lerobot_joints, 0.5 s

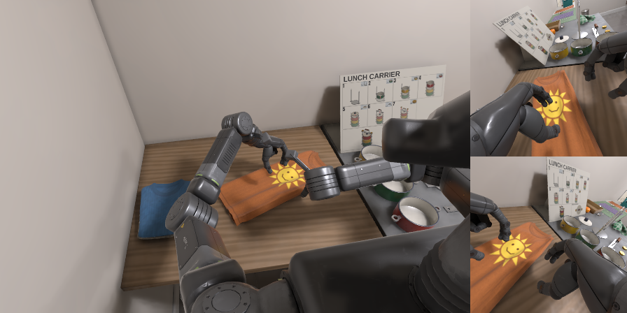R joints 73 22 -91 117 36 -115 149, 432 -69 103, 28 17 -95, 56 -83 1, 46, tips 15 17 124, 24 77 125, 6 78 125, -10 40 66, -21 39 60. L joints 61 13 -46 64 77 -77 -23, 547 6 103, -26 -14 -95, -47 88 0, 46, tips 15 -16 124, 23 -77 125, 6 -78 126, -10 -40 66, -22 -39 60. Torso joints 303. Base. Camera -63 216 764, 72 -8 -69, -16 -99 -4
{"right_j1.pos": 73.1, "right_j2.pos": 21.8, "right_j3.pos": -90.6, "right_j4.pos": 117.1, "right_j5.pos": 35.8, "right_j6.pos": -115.4, "right_j7.pos": 149.1, "right_grip.pos": 48, "right_thumb_x.pos": 15.2, "right_thumb_y.pos": 16.7, "right_thumb_z.pos": 124.2, "right_index_x.pos": 23.5, "right_index_y.pos": 77.3, "right_index_z.pos": 125.0, "right_middle_x.pos": 6.4, "right_middle_y.pos": 77.6, "right_middle_z.pos": 125.3, "right_ring_x.pos": -9.6, "right_ring_y.pos": 39.7, "right_ring_z.pos": 65.9, "right_little_x.pos": -21.4, "right_little_y.pos": 39.1, "right_little_z.pos": 59.8, "left_j1.pos": 60.9, "left_j2.pos": 12.9, "left_j3.pos": -46.3, "left_j4.pos": 63.6, "left_j5.pos": 76.8, "left_j6.pos": -77.1, "left_j7.pos": -22.9, "left_grip.pos": 48, "left_thumb_x.pos": 15.1, "left_thumb_y.pos": -16.2, "left_thumb_z.pos": 124.3, "left_index_x.pos": 23.3, "left_index_y.pos": -77.0, "left_index_z.pos": 125.3, "left_middle_x.pos": 6.1, "left_middle_y.pos": -77.6, "left_middle_z.pos": 125.5, "left_ring_x.pos": -9.9, "left_ring_y.pos": -40.1, "left_ring_z.pos": 66.4, "left_little_x.pos": -21.5, "left_little_y.pos": -39.1, "left_little_z.pos": 59.7, "t1.pos": 303.1, "forward.pos": 0.0, "left.pos": 0.0, "turn_left.pos": 0.0}

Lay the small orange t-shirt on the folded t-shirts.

{"right_j1.pos": 75.1, "right_j2.pos": 20.4, "right_j3.pos": -92.1, "right_j4.pos": 116.2, "right_j5.pos": 39.5, "right_j6.pos": -115.6, "right_j7.pos": 153.5, "right_grip.pos": 48, "right_thumb_x.pos": 15.3, "right_thumb_y.pos": 16.5, "right_thumb_z.pos": 124.2, "right_index_x.pos": 23.5, "right_index_y.pos": 77.4, "right_index_z.pos": 125.0, "right_middle_x.pos": 6.3, "right_middle_y.pos": 77.7, "right_middle_z.pos": 125.3, "right_ring_x.pos": -9.6, "right_ring_y.pos": 39.7, "right_ring_z.pos": 65.9, "right_little_x.pos": -21.2, "right_little_y.pos": 38.5, "right_little_z.pos": 59.4, "left_j1.pos": 63.0, "left_j2.pos": 10.4, "left_j3.pos": -46.4, "left_j4.pos": 57.8, "left_j5.pos": 78.5, "left_j6.pos": -78.7, "left_j7.pos": -27.7, "left_grip.pos": 48, "left_thumb_x.pos": 15.4, "left_thumb_y.pos": -16.2, "left_thumb_z.pos": 124.1, "left_index_x.pos": 23.2, "left_index_y.pos": -77.2, "left_index_z.pos": 125.3, "left_middle_x.pos": 6.1, "left_middle_y.pos": -76.9, "left_middle_z.pos": 125.3, "left_ring_x.pos": -10.0, "left_ring_y.pos": -40.3, "left_ring_z.pos": 66.7, "left_little_x.pos": -21.1, "left_little_y.pos": -39.1, "left_little_z.pos": 60.0, "t1.pos": 302.1, "forward.pos": 0.1, "left.pos": 0.0, "turn_left.pos": 0.0}
